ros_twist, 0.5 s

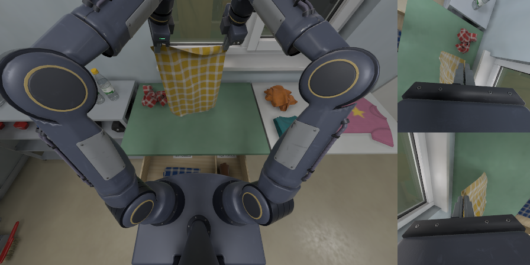R 614 -110 1188, 41 11 -91, -88 -23 -42, 2. L 544 152 1217, 34 33 -88, 88 23 42, 2. Base. Head 0 60. Camera 40 0 1482, 50 0 -87, 0 -100 0

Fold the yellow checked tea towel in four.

right_twist: {linear: {x: 0.022, y: 0.007, z: -0.015}, angular: {x: 0.02, y: -0.08, z: 0.00}}
right_gripper: {position: 0.000}
left_twist: {linear: {x: 0.022, y: 0.005, z: -0.015}, angular: {x: 0.01, y: -0.08, z: 0.00}}
left_gripper: {position: 0.000}
cmd_vel: {linear: {x: 0.000, y: 0.000}, angular: {z: 0.000}}
head: {pan: 0.00, tilt: 0.00}
